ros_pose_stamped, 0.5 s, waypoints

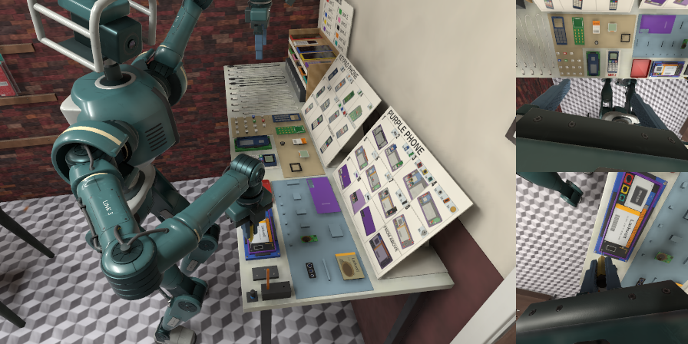R 396 -214 100, -1 0 -100, 72 69 0, 13. L 381 263 401, 0 0 -100, 0 -100 0, 110. Base. Camera 488 -760 776, -9 75 -65, 99 11 -2
right_pose: {position: {x: 0.3963, y: -0.2144, z: 0.0999}, orientation: {x: -0.394, y: -0.919, z: 0.001, w: 0.002}}
right_gripper: {position: 0.0128}
left_pose: {position: {x: 0.3813, y: 0.2630, z: 0.4010}, orientation: {x: 1.000, y: 0.000, z: 0.000, w: 0.000}}
left_gripper: {position: 0.1100}
base: {forward: 0.0000, left: 0.0000, turn_left: 0.000}

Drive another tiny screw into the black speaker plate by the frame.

right_pose: {position: {x: 0.3965, y: -0.2141, z: 0.0998}, orientation: {x: 0.167, y: -0.986, z: 0.002, w: 0.002}}
right_gripper: {position: 0.0000}
left_pose: {position: {x: 0.3814, y: 0.2633, z: 0.4004}, orientation: {x: 1.000, y: 0.000, z: 0.000, w: 0.000}}
base: {forward: -0.0006, left: 0.0001, turn_left: 0.000}
